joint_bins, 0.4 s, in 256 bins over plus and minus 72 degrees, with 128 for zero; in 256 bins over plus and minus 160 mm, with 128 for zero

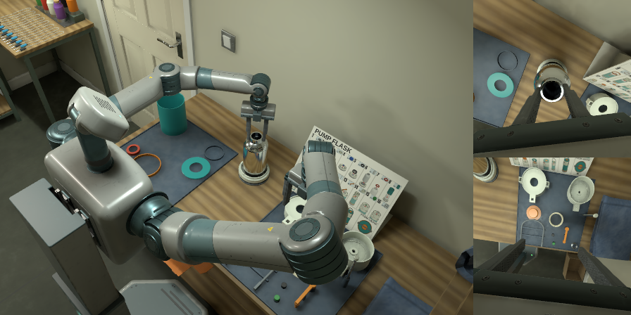R joints -12 124 15 123 119 -72 37, 436 -417 389, 0 0 -100, 0 -100 0, 128. L joints 89 9 -88 68 88 -91 93, 706 6 234, 0 0 -100, 57 -82 0, 52. Torso joints 785. Base. Camera -221 -744 1393, 50 46 -73, 69 -72 1

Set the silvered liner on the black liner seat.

128 128 128 128 128 128 128 255 128 128 128 128 128 128 128 132 128 128 128 128
